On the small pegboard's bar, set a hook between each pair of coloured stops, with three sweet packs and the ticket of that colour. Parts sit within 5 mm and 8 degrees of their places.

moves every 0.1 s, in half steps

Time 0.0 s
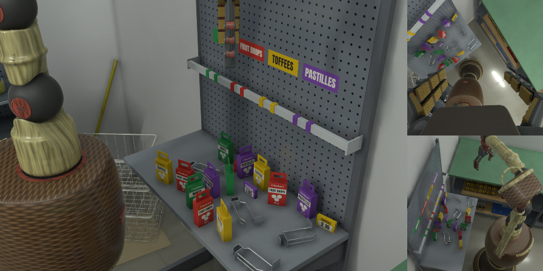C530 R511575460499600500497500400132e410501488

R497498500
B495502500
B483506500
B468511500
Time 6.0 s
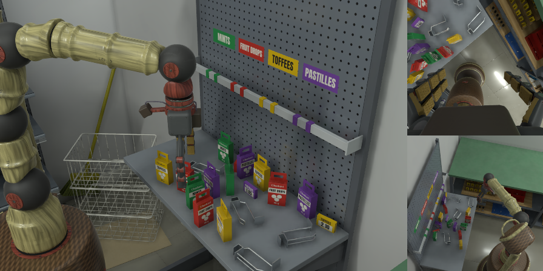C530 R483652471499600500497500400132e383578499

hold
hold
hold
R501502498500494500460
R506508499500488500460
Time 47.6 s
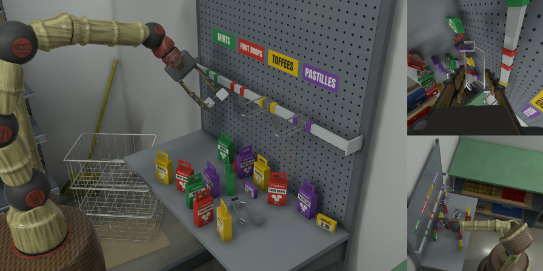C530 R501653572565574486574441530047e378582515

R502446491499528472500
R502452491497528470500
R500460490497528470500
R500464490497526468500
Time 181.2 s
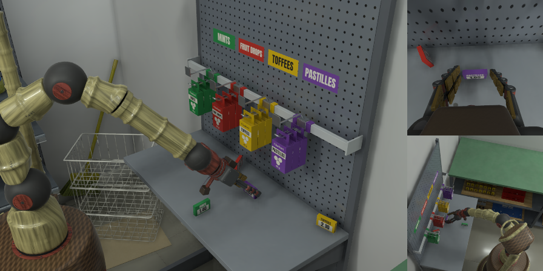C530 R530721543557571540556501417074e407607507

R508508506
hold
hold
hold
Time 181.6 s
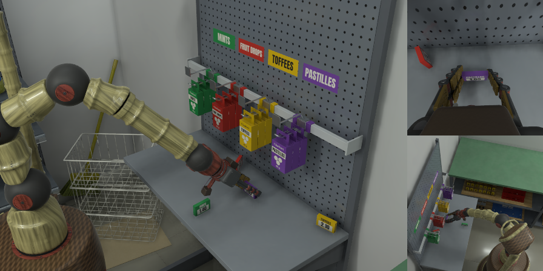C530 R531722544558571540556501417059e409608508

hold
hold
R498496499501500498494
hold
hold
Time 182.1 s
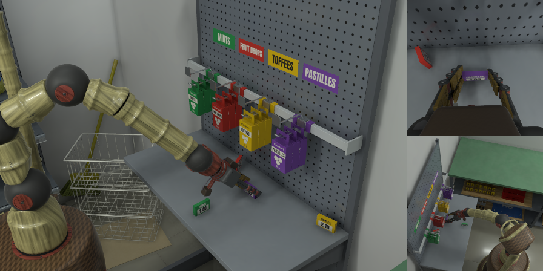C530 R531722544558571540556501417059e408609508

hold
R495482496
R490466493
R488452483
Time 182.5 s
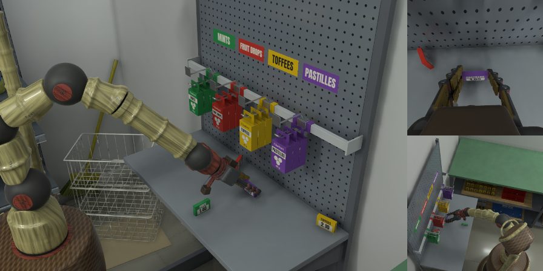C530 R530720543558571540556501417059e407607507

R485446474
R483432460497498500500
R481418448
R482404441
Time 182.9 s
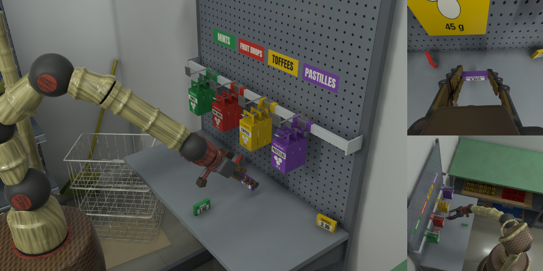C530 R527707536558571540557500418059e400599505

R484400438
R490396440
R495394444
R503390447498502499500
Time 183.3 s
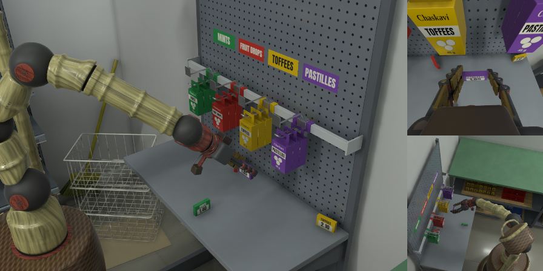C530 R525686524558571540557500418059e391591502

R506390449
R511390453
R514388455
R517388455
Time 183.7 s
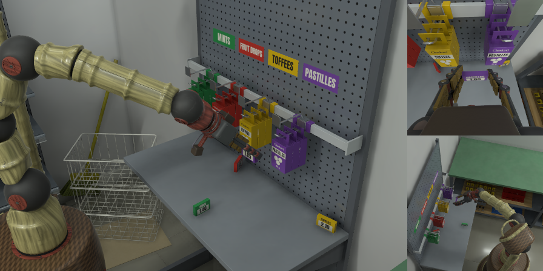C530 R527664515558571539556499417059e387587501

R519388459500500497500
R522388461
R527390468501502498500
R534396475501502498500
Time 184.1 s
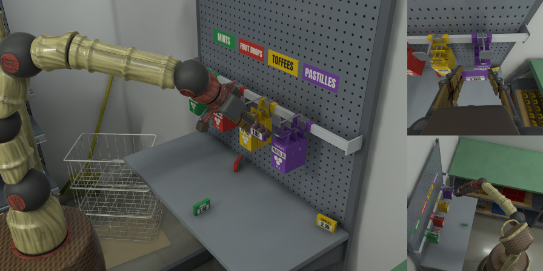C530 R532642507559571539556499417059e389584499

R539410485502502497500
R538434496504500498500
R534456505504500498500
R529474512504500498500
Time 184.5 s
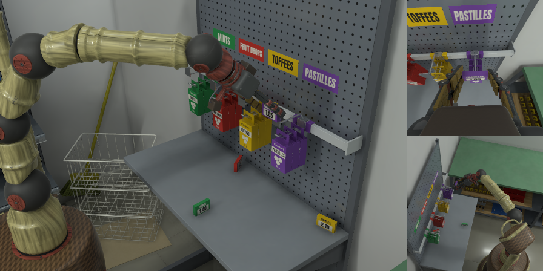C530 R540628505559570540556500417059e396585498

R520482513
R511490508
R502494504501500498500
hold
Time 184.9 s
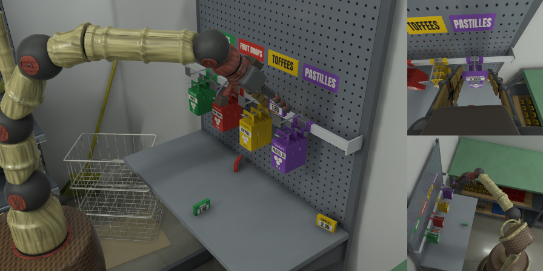C530 R544626508560569541556501417059e399585498

hold
R497504498
R497512498
R497516498
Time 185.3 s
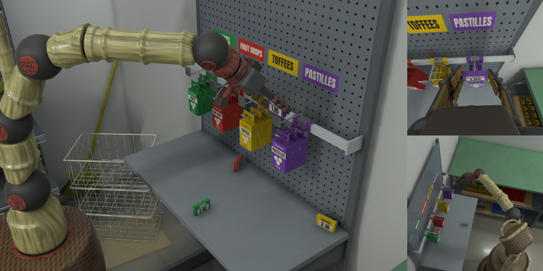C530 R544627508560569541556501417059e399586498

R497514498
R498516499
R498520499
R500520500
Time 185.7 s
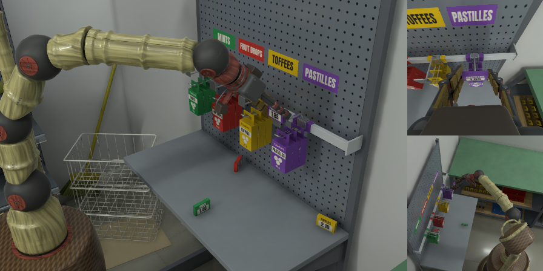C530 R544632508560569541556501417059e399586498

R498516499
R498508499
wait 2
R498496499500500500512
hold
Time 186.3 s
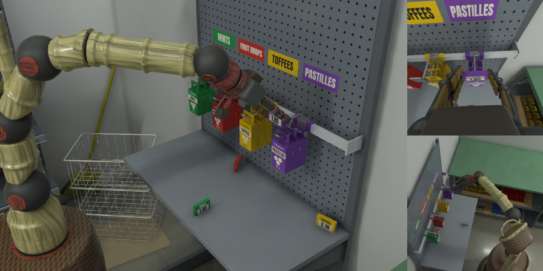C530 R544634508560569541556501417059e399586498

hold
hold
hold
hold
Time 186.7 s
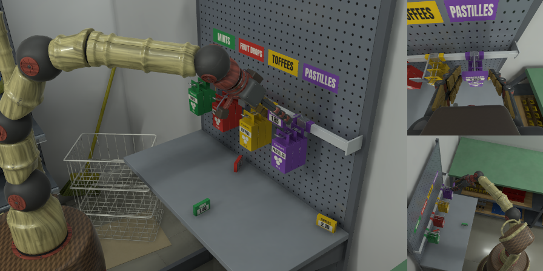C530 R544634508560569541556501417072e399586498

R494496498
R488488493
R480476487500500500503
R472468481
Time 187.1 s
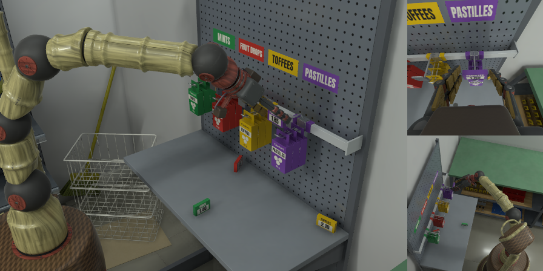C530 R542632507560569541556501417071e397586498

R468468476
R471480463500496500500
R478498453498494499500
R494524445497492500500
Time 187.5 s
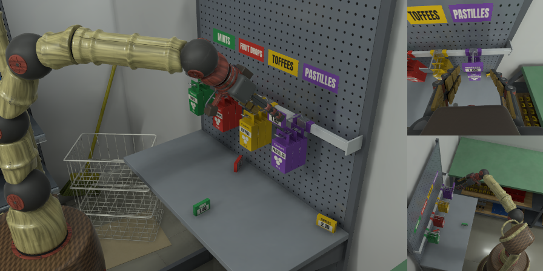C530 R537629500559569542558500418074e394585496

R507544445497490500500
R523564447499490502500
R532574451497488500500
R539584465497490500500
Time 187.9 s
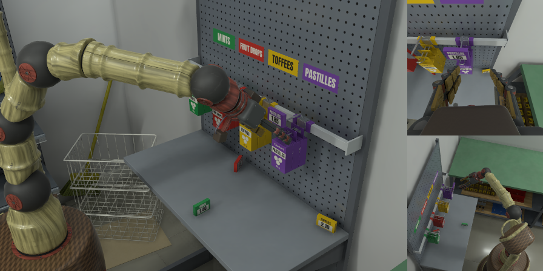C530 R541641489556570545564499423074e403589491

R544590478498492499500
R546594492500494500500
R548594499500494500500
R549594505500494500500
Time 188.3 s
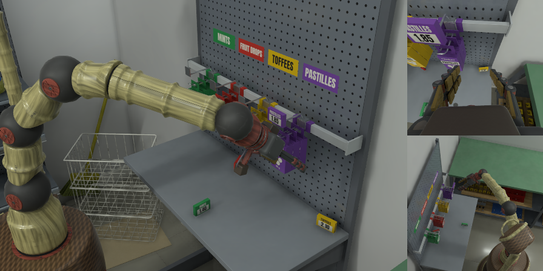C530 R551661486552570548568500427074e416596486

R548596506500496500500
R547594511500496500500
R548594513
R549594515500498500500
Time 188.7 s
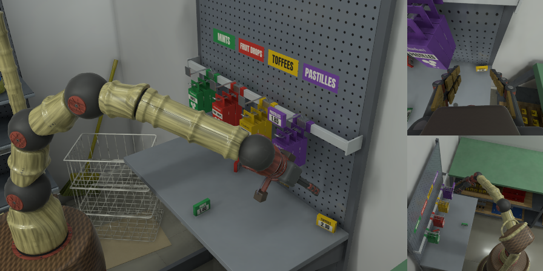C530 R561681488550571550571500429074e429606483

R549594515500498500500
R549594515500496500500
R548592516
R544582515500498497500
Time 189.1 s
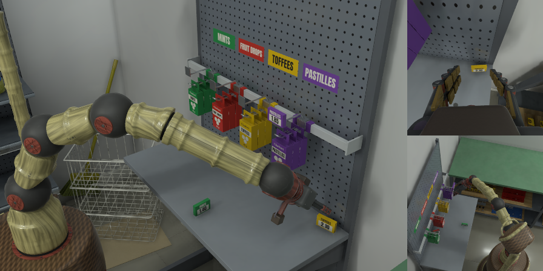C530 R572702491548571552572501431074e442619482

R535566514
R526544509500500500500
R515528506500500500500
R508510503
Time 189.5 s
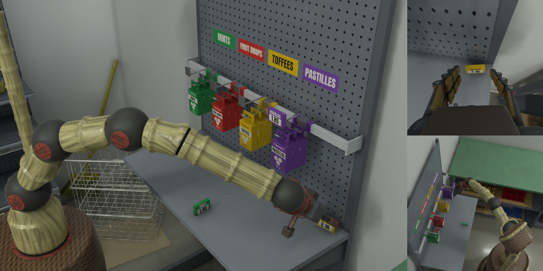C530 R578713493548571552573501432074e449627482

R499502502
hold
hold
hold
hold
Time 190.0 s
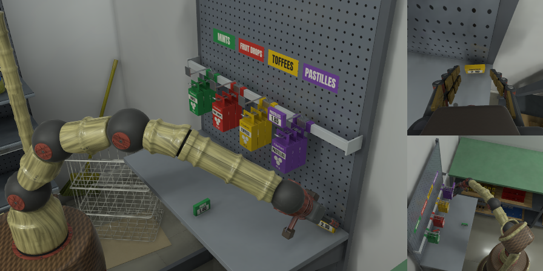C530 R579714493548571552573501432074e449628482

R499496502
R498496503
hold
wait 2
R506508509
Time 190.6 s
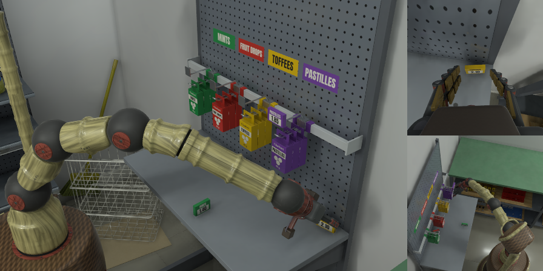C530 R579714494548571552573501432074e449628482

R515518516
R522530524
R522528524500500500481
R516526522
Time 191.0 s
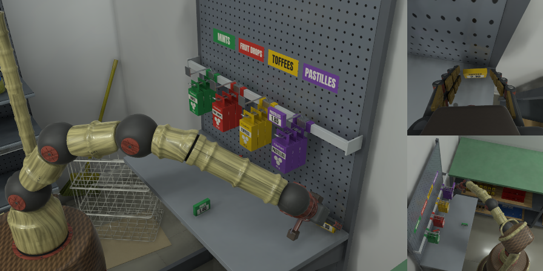C530 R583720498547571552573501432074e453633483

R512518517
R507508510
hold
hold
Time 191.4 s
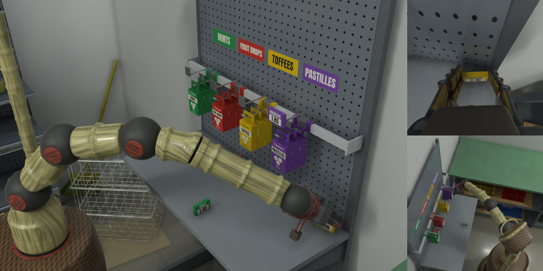C530 R585722500548571552573501432060e455635484

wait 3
R497496500500500500494
hold
hold
R495482496
R490470493
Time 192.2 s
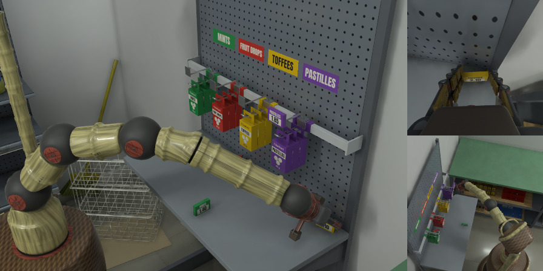C530 R585722500548571552573501432059e455635484

R482460491
R470460493500498500500
R455452493
R437442490497498500500
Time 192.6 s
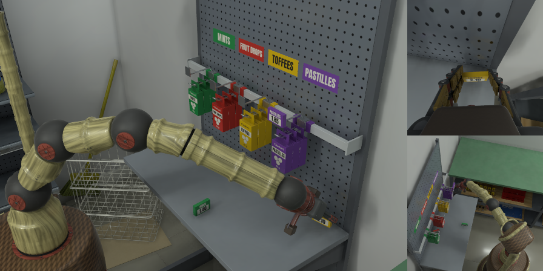C530 R579714498548571552573501432059e449628484

R420430490497496500500
R411424488
R410422490499496502500
R409422494
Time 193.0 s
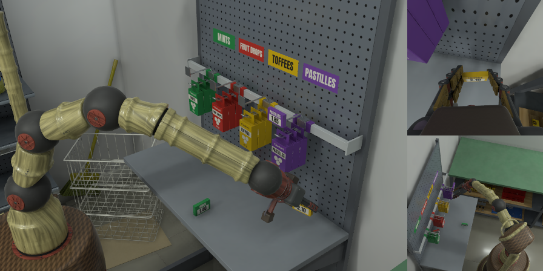C530 R562700496547571552574499433059e434612485

R413418502499498502500
R417414507
R422410516502500501500
R427406523502502501500
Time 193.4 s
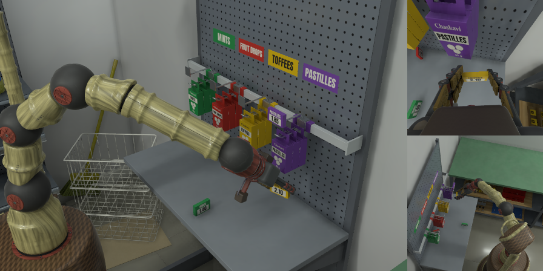C530 R545683497548571552574499433059e417599489

R435404533503502500500
R440402540504504501500
R446402545504504501500
R451400548504506501500
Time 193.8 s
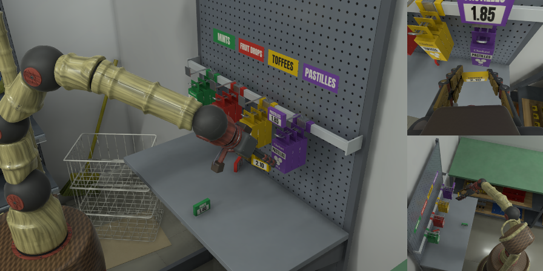C530 R533664504549570552572500431059e400590494

R457400553507506500500
R459400557507508500500
R462404559506508499500
R464404563506508499500
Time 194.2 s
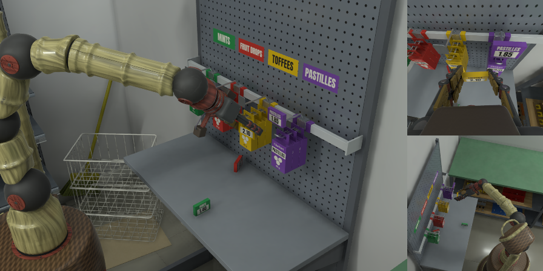C530 R525644516553568551568503426059e386585500

R471408568504510498500
R478416571503512500500
R492436574501514498500
R504456568497514498500
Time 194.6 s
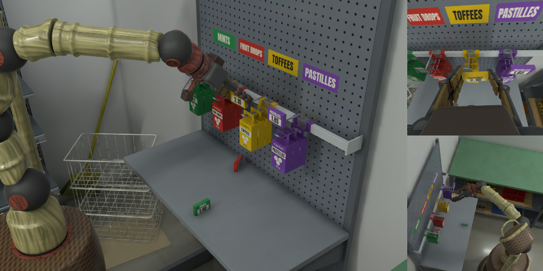C530 R521628531557567547561504421059e376582503

R512478554497512498500e500490507
R512490534497508498500
R506498515498504499500
hold
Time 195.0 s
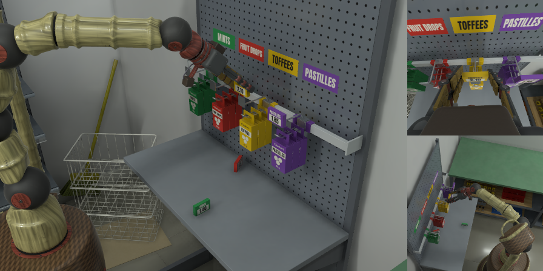C530 R523626539561568541556501417059e376580505

hold
hold
hold
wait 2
R496498495
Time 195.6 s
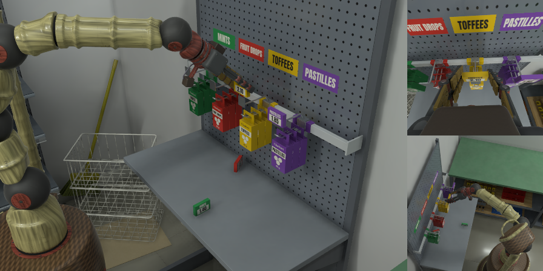C530 R523626539561568541556501417059e376580505

hold
hold
hold
R498504499499500502500
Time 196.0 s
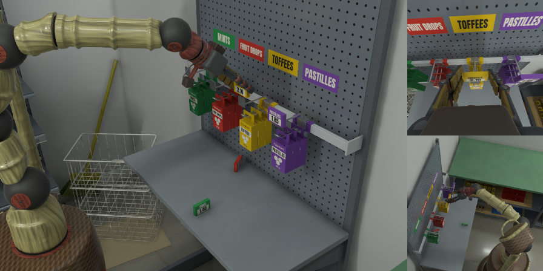C530 R523626539561568541556501417059e376580504

R498514499
R498524499
R498526499
R500526497
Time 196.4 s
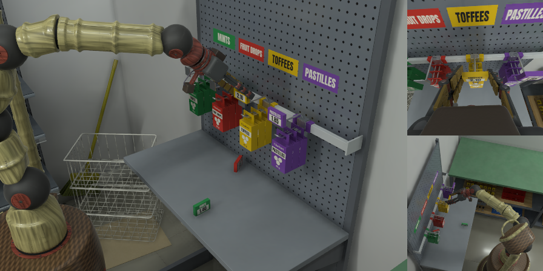C530 R523632539560568541556501417059e377581505

R501520498
R498510499
hold
R497498498
hold
